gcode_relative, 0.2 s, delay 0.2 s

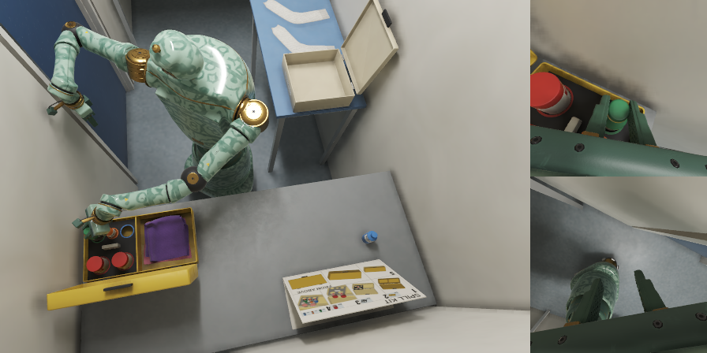R 321 -395 164, 0 0 -100, -26 -97 0, 46. L 704 -141 118, 55 -44 -71, -64 -77 -1, 26. Base. Camera 654 485 1304, -36 -10 -93, -44 90 7

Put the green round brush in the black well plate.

T2 G91 G1 X0.0 Y0.2 Z-4.7 A0.0 B0.0 C0.0 S0.0
